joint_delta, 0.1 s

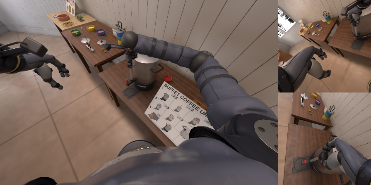R joints 78 28 -73 98 44 -93 74, 604 -94 1039, 0 0 -100, 98 -19 0, 21, tips 10 29 124, 25 64 125, 6 67 125, -10 43 56, -22 42 51. L joints 114 64 -88 134 81 -84 66, 430 200 1162, 0 0 -100, -99 11 0, 47, tips 15 -16 125, 24 -78 126, 6 -78 126, -10 -40 66, -21 -39 59. Torso joints 729. Base. Camera 119 -19 1429, 54 -15 -83, -27 -96 0

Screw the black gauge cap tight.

R499505502499502506491486t506509498i499496499m500495498r500500500l501499500 L500498500499500500501500t500500500i500500500m500500500r500500500l500500500 B500500500
